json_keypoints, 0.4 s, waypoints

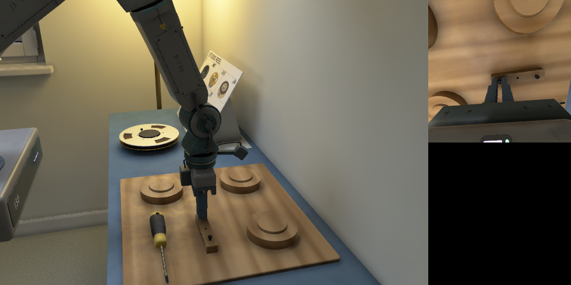R 529 -36 846, 1 0 -100, -7 -100 0, 8. Base. Camera 379 -727 1320, 23 89 -40, 97 -25 0
{"arm": {"points": [528.0, -36.0, 965.6, 529.6, -22.2, 845.6, 527.7, -50.2, 845.6]}, "base": [0.0, 0.0, 0.000]}

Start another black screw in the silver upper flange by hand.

{"arm": {"points": [526.0, -3.7, 1001.3, 524.7, 6.0, 881.3, 528.8, -13.6, 881.3]}}
